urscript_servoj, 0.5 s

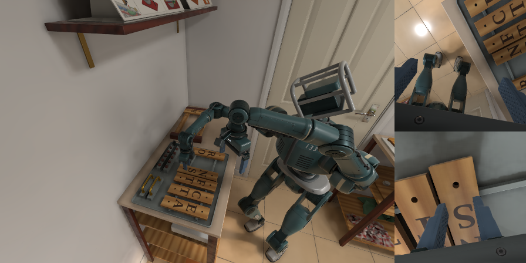R joints 93 51 -97 80 -87 86 -104, 533 -335 63, 0 0 -100, -74 -67 0, 35. L joints 138 -10 -127 46 -28 99 -136, 480 -34 359, 0 0 -100, 0 -100 0, 110. Torso joints 359. Base. Camera 821 319 854, -38 -70 -60, -87 49 -1
servoj([1.6253, 0.8945, -1.6967, 1.3897, -1.5248, 1.4934, -1.8195]) # right
rq_move(175) # right
servoj([2.4143, -0.1675, -2.2157, 0.7965, -0.4803, 1.7291, -2.3807]) # left
rq_move(0) # left
set_torso([0.359])
set_base([0.000, 0.000, 0.0000])

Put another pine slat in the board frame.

servoj([1.6083, 0.8962, -1.7442, 1.4408, -1.5390, 1.4309, -1.7776]) # right
rq_move(176) # right
servoj([2.4124, -0.1695, -2.2161, 0.7914, -0.4807, 1.7314, -2.3821]) # left
